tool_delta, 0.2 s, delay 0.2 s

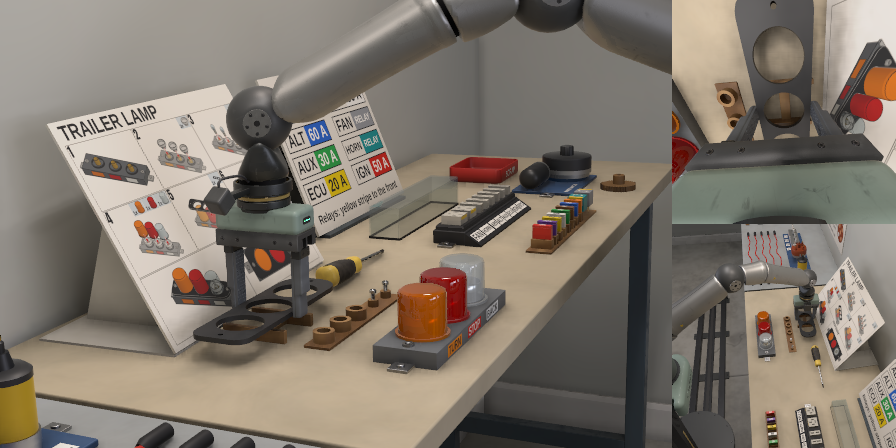R -95 389 1250, 0 100 0, -90 0 43, 73. Camera 425, -1 23 97, 100 4 0

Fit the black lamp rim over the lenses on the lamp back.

R478437456500500500494
